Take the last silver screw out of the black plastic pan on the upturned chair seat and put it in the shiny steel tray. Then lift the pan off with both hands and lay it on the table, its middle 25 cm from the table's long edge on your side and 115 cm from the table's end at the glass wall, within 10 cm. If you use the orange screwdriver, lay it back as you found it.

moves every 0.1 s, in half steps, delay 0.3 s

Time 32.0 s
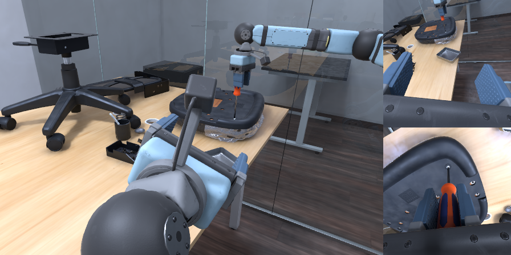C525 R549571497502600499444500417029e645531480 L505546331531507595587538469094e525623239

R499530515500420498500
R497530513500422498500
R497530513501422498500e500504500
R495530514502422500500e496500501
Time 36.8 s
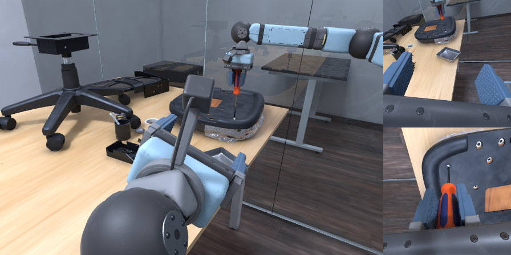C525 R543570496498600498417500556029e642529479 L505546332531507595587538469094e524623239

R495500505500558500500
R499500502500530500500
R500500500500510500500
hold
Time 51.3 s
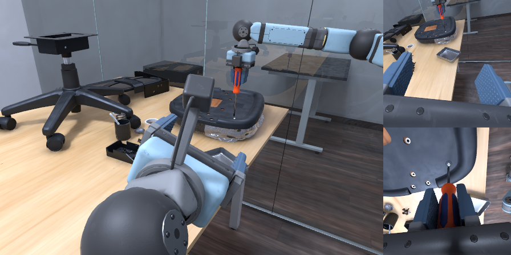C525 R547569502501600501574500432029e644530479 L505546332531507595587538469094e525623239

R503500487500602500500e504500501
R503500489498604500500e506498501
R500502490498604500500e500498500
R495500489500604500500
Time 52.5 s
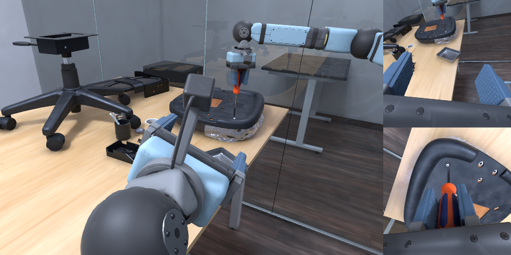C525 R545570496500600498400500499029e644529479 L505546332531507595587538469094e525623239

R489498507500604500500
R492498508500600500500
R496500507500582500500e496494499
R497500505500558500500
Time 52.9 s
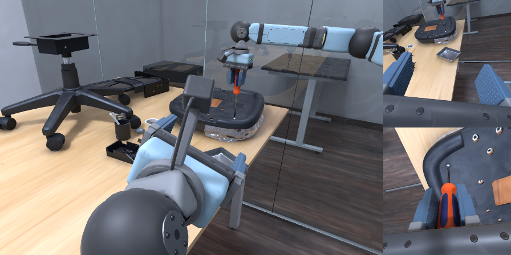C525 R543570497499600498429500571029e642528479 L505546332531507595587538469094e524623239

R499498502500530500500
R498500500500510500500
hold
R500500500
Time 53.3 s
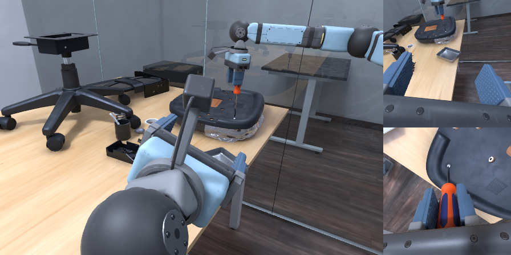C525 R542570498498600499468500595029e641528479 L505546332531507595587538469094e524623239

hold
R502502500
R502508500502500500500
R500510500
R500510500
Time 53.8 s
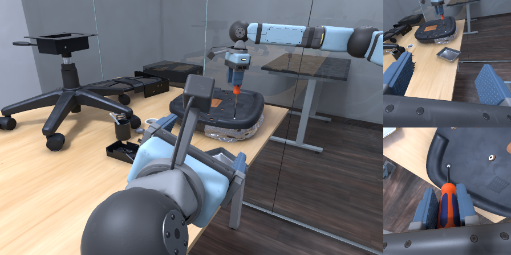C525 R542570498498600499469500595029e641528479 L505546332531507595587538469094e524623239

hold
R500510502500496500500
R500510500500480500500
R501510498500458500500
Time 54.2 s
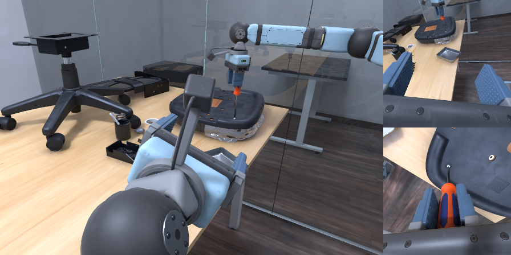C525 R542571498498600500469499595029e641528479 L505546332531507595587538469094e525623239

R505510497500432500500
R507510496500412500500e509502502
R509510496500404500500e511500502
R510510498500402500500e511502502
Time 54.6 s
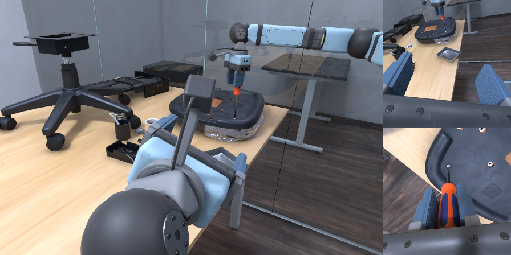C525 R543571497498600499441500581029e642529479 L505546332531507595587538469094e525623239

R510510500500402498500e508506500 Le496504501
R511510502500402500500e504502501
R511510503500402500500
R510510506500402500500
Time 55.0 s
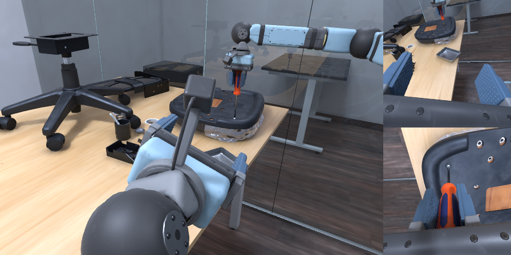C525 R545571495500600498402500522029e643529479 L505546332531507595587538469094e525623239

R508510506500404500500
R508510508500402502500e511504502
R507510511500402502500e506496501
R505510511500402502500
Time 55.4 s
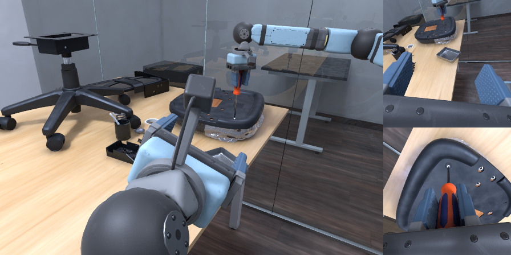C525 R547571496502600498413500451029e645530479 L505546332531507595587538469094e524623239

R501510512502402500500
R501510512500402502500
R499510513500402502500e504504501
R497510513500402502500e498496500
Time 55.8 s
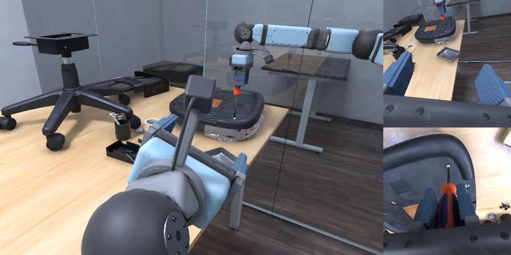C525 R549571498503600500469501405029e645530479 L505546332531507595587538469094e524623239

R495510512500404500500
R493510512500404500500
R490510511500402502500
R490510509500402502500e498504500
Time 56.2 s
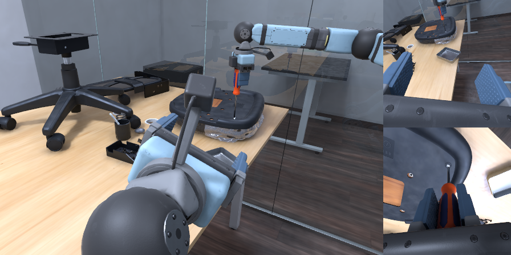C525 R548571500503600501540500408029e645529479 L505546332531507595587538469094e524623239

R489510507500402502500e496498499 Le504498499
R487510505499402502500e496500499
R486510503500402502500e492504500
R488510501500406502500
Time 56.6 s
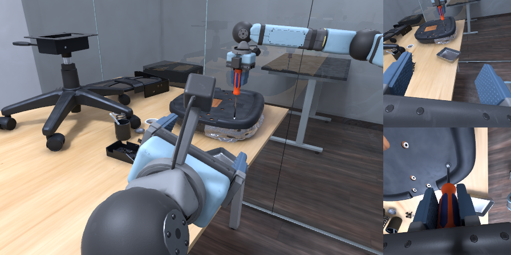C525 R547571502502600502591499459029e643529479 L505546332531507595587538469094e525623239

R489510498499422502500
R492510500499444502500
R494510499500470502500
R498510500500488502500
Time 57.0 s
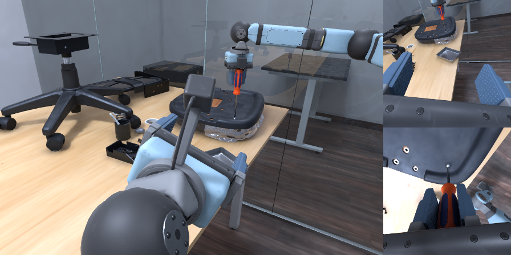C525 R545571502500600502597499524029e642530479 L505546332531507595587538469094e525623239

hold
hold
R498502500
R498494500498504500500
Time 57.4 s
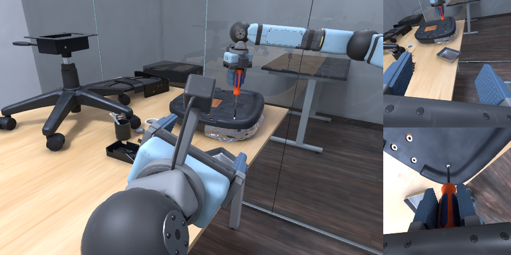C525 R544571502500600503593499537029e641530479 L505546332531507595587538469094e525623239

R502490501498522500500
R506488501500546502500e506492501
R508494500500572502500e506488501
R511498502500592500500
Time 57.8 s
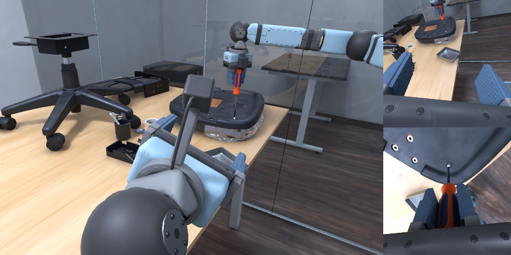C525 R544570502500600502595500530029e642530479 L505546332531507595587538469094e525623239

R512500499500600498500
R512500497500604500500
R511500493500604500500e508496500
R508500492500604500500e508494500
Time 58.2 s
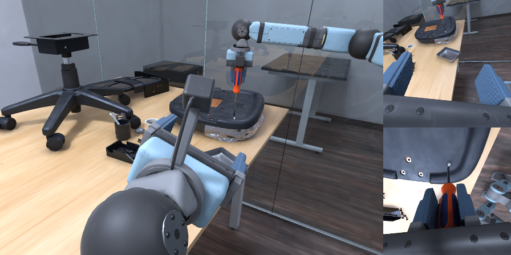C525 R546569502501600502594500466029e643529479 L505546332531507595587538469094e524623239

R506500490500604500500e504498501
R505500488500604500500e506500501
R503500489500604500500e506502501
R501500487500604500500e506502501
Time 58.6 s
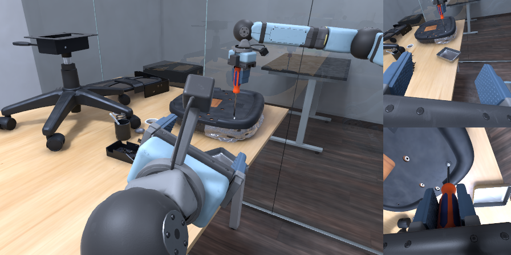C525 R548569501502600501542500409029e645529479 L505546332531507595587538469094e524623239

R499500488500604500500e502498500 Le498502500
R496500491500604500500e498496499
R491500490500604502500e496496499
R491500490500604502500e498500500
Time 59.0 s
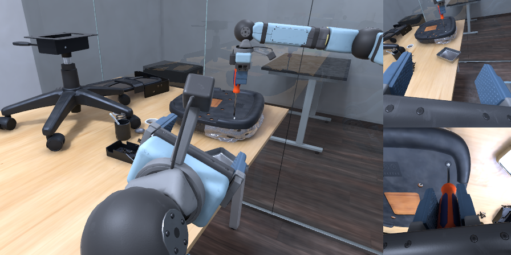C525 R549569498502600500464501407029e646529479 L505546332531507595587538469094e525623239

R492498492500602500500e494498499
R489500497500602500500e491496498
R487502499500604502500e494502499
R487500499500604502500e494498499
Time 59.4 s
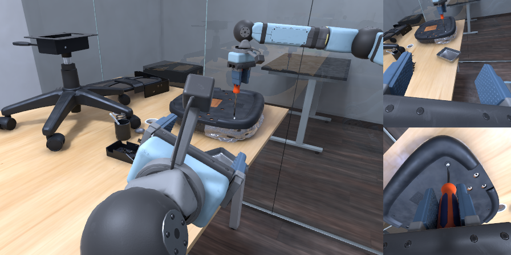C525 R547569496501600498408501460029e645528479 L505546332531507595587538469094e525623239

R490500500500604500500e489492498
R489498505500604500500
R489500507500604502500
R494502508500600502500
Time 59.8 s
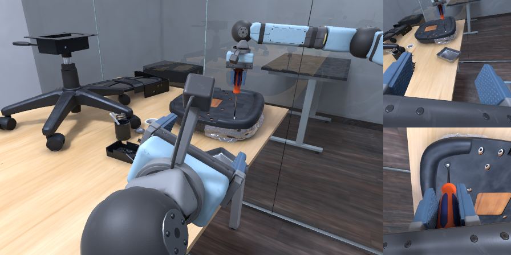C525 R544569496500600498407500538029e643528479 L505546332531507595587538469094e525623239

R496500507500580500500e496496499
R495498505500558500500
R497498503500532500500
hold
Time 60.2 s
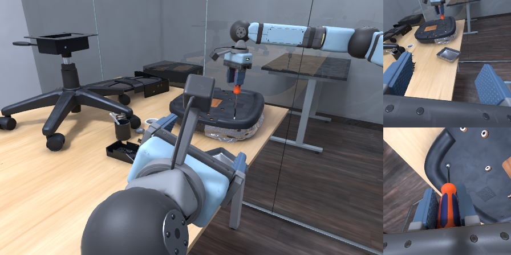C525 R542570498498600499455500589029e641528479 L505546332531507595587538469094e525623239

hold
hold
R501504498
R501508498
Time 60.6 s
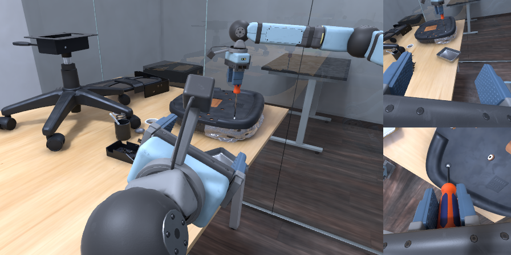C525 R542570498498600500468500595029e641528479 L505546332531507595587538469094e525623239

R500510500
R500510500
R500510500
R500510502500498500500
R502510500498480499500
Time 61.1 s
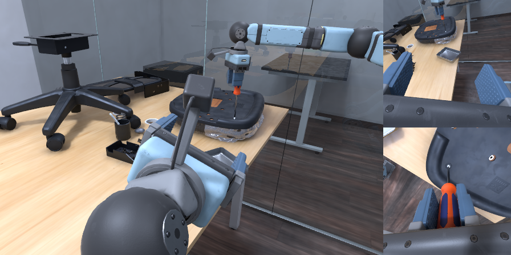C525 R542571498498600500468500595029e641528479 L505546332531507595587538469094e525623239

R503510497500458498500
R505510495500434500500e504500501
R507510494498414500500e504498501
R509510496500404498500
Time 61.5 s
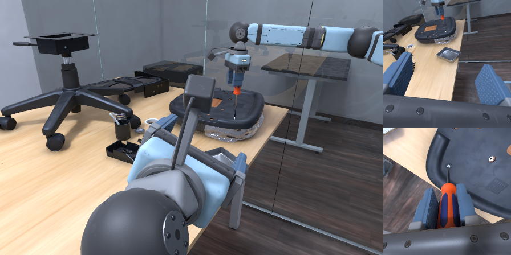C525 R542571497498600500458500591029e641528479 L505546332531507595587538469094e525623239

R510510498500402500500
R510510500500402500500
R511510502500402500500e511504502
R511510503500402500500e511502502
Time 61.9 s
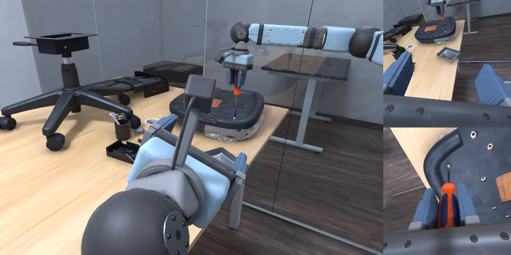C525 R544571496500600499412500548029e643529479 L505546332531507595587538469094e524623239

R510510506500402500500e506502501
R510510506500402500500e506502501 Le498502500
R508510508500402500500e509506502
R507510511500402502500e506504501 Le504498499
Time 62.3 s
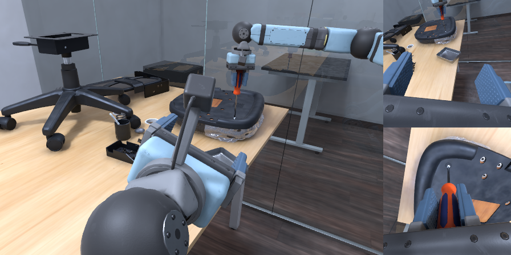C525 R546571496501600498403500477029e644529479 L505546332531507595587538469094e524623239

R505510511500402502500e506504501
R501510512500402500500e500502500
R499510513500402500500e500502500
R499510513500402502500e504508501
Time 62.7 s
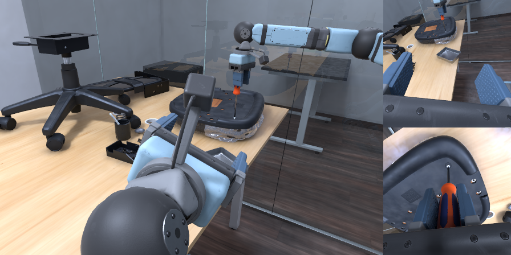C525 R549571497502600499444500417029e645529479 L505546332531507595587538469094e525623239

R499510513499402502500e502504501 Le500500500
R495510512499402502500e502502500
R492510510500402502500e500504500
R490510509500402500500e494504499
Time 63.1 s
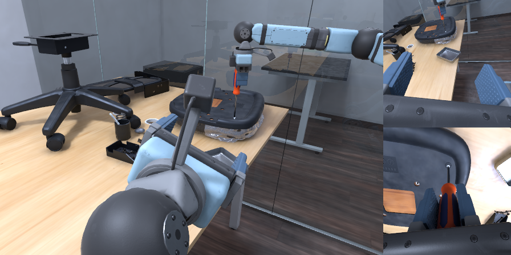C525 R549570499503600501513500401029e645529479 L505546332531507595587538469094e525623239

R490510509498402500500e496506499
R489510507498402500500e496506499
R489510505500402502500e492500500
R488510501500402502500e492502500
